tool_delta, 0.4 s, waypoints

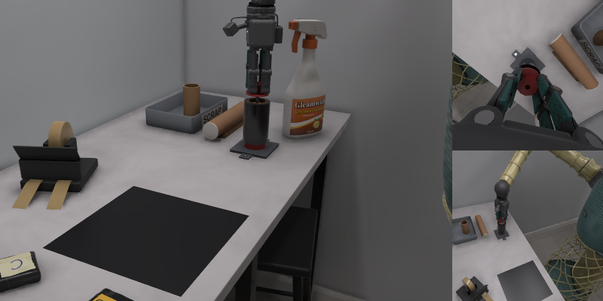R 80 272 1060, 0 100 0, -5 0 100, 32. Base. Camera 440, 1 39 92, 100 -2 0

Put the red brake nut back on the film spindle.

R500500506500500500491 B500500500
